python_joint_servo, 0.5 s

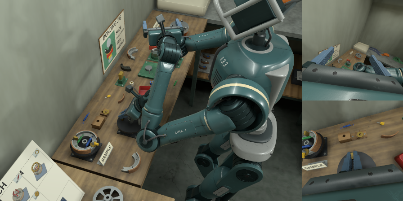R joints 69 1 -99 87 -155 83 97, 503 79 894, 69 -1 -72, -2 -100 0, 7. L joints 53 11 -28 134 -126 71 19, 376 -55 1298, 40 -91 -7, -92 -40 2, 110. Torso joints 442. Base. Camera 102 923 1888, 22 -68 -70, -95 -31 0
right.servo_j([1.205, 0.010, -1.733, 1.511, -2.704, 1.452, 1.700])
right.gripper.move(0.007)
left.servo_j([0.932, 0.191, -0.490, 2.332, -2.199, 1.245, 0.329])
left.gripper.move(0.110)
torso.move(0.442)
base.move(0.000, 0.000, 0.000)

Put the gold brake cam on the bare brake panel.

right.servo_j([1.214, 0.008, -1.753, 1.507, -2.694, 1.439, 1.715])
right.gripper.move(0.000)
left.servo_j([0.933, 0.190, -0.490, 2.331, -2.198, 1.246, 0.329])
